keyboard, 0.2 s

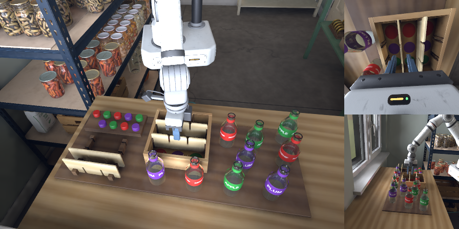R -13 584 469, 0 100 0, 18 0 98, 28. Camera 702, -4 73 69, 100 5 0

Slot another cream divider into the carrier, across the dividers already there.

> a24 r20 s4
